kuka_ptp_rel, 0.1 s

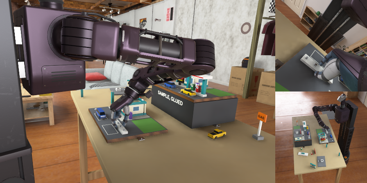R joints 84 30 -114 120 111 -63 -86, 261 -38 875, 0 -1 -100, -96 27 0, 10, tips 13 24 104, 13 54 105, 6 38 53, -9 36 47, -19 35 42. Torso joints 680. Base. Camera -131 -624 1187, 61 75 -25, 78 -62 3

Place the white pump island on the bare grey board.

GRIP(12.8)
SET_thumb({thumb_x 0.0, thumb_y -2.4, thumb_z 0.5})
SET_index({index_x 0.0, index_y 1.9, index_z 0.1})
